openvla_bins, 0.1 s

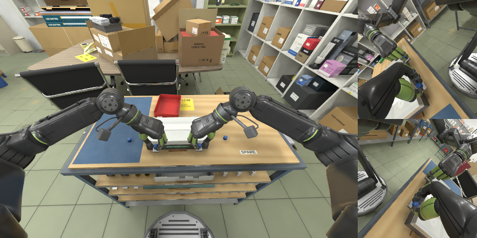R 82 100 488, 0 69 72, -99 12 -12, 9, tips 15 35 124, 24 58 125, 6 59 125, -10 40 61, -21 39 55. L -91 103 485, 0 70 71, -99 -8 8, 10, tips 15 -34 124, 24 -58 125, 7 -59 126, -10 -40 62, -21 -39 56. Base. Head 0 46. Camera 498, 0 -69 -72

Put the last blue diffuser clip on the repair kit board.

128 127 127 128 128 128 0 128 128 128 128 128 128 128 128 128 128 128 127 128 128 127 128 128 128 128 128 128 0 128 128 128 128 128 128 128 128 128 128 128 127 128 128 128 128 128 128 128 128
